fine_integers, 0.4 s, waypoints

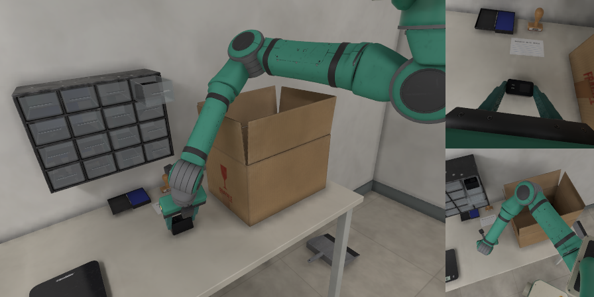R 138 596 39, 39 33 -86, 65 -76 0, 70. Camera -505 265 603, 88 23 -41, 22 -97 -7
13804,59649,3860,-26871,-9936,-7465,7020

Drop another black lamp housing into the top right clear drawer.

13436,59051,12020,-26132,-11184,-7257,6053
